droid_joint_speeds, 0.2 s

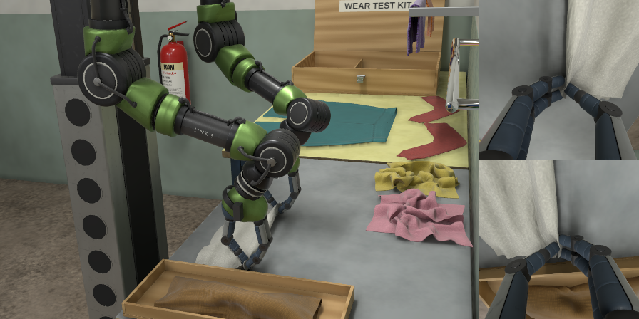R joints -2 -12 85 2 -111 3, 288 -210 828, 2 0 -100, 100 0 2, 0, tips 0 -8 144, 12 7 146, -12 7 146. L joints -33 -4 77 20 -106 32, 290 46 828, 2 1 -100, -100 0 -2, 0, tips 0 16 143, 12 -1 145, -12 1 144. Torso joints 824. Base. Camera 628 -1185 1405, -32 89 -34, 95 32 -5

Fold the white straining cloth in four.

[0.00, 0.05, -0.05, 0.00, 0.00, 0.00, 0.73, 0.000, -0.081, 0.010, 0.000, 0.066, 0.008, 0.000, 0.072, 0.008, 0.03, 0.03, -0.02, -0.02, -0.02, -0.02, 0.75, 0.000, 0.048, 0.011, 0.000, -0.070, 0.005, 0.000, -0.076, 0.006, 0.000, 0.000, 0.000, 0.00]
